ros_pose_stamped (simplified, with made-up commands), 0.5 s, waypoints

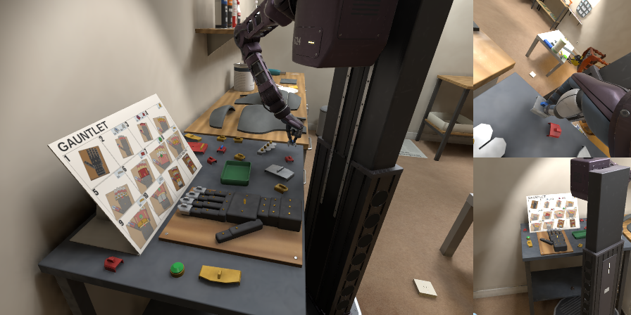R -36 -256 65, -1 0 -100, -90 43 1, 0, tips 12 32 105, 13 46 106, 6 37 56, -8 34 51, -18 33 46. Base. Camera 465 569 478, -27 -84 -47, -95 30 2
pose: {position: {x: -0.0358, y: -0.2559, z: 0.0650}, orientation: {x: 0.532, y: -0.847, z: -0.002, w: 0.003}}
gripper: {position: 0.0000}
thumb: {thumb_x: 0.0120, thumb_y: 0.0322, thumb_z: 0.1049}
index: {index_x: 0.0135, index_y: 0.0459, index_z: 0.1061}
middle: {middle_x: 0.0056, middle_y: 0.0370, middle_z: 0.0557}
ring: {ring_x: -0.0084, ring_y: 0.0339, ring_z: 0.0506}
little: {little_x: -0.0177, little_y: 0.0326, little_z: 0.0456}
base: {forward: 0.0000, left: 0.0000, turn_left: 0.000}

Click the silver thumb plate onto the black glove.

pose: {position: {x: 0.0291, y: -0.1479, z: 0.1112}, orientation: {x: 0.433, y: -0.901, z: -0.001, w: 0.001}}
thumb: {thumb_x: 0.0134, thumb_y: 0.0424, thumb_z: 0.1015}
index: {index_x: 0.0155, index_y: 0.0358, index_z: 0.1031}
middle: {middle_x: 0.0056, middle_y: 0.0371, middle_z: 0.0540}
ring: {ring_x: -0.0085, ring_y: 0.0340, ring_z: 0.0495}
little: {little_x: -0.0177, little_y: 0.0336, little_z: 0.0439}
base: {forward: 0.0000, left: 0.0001, turn_left: 0.000}
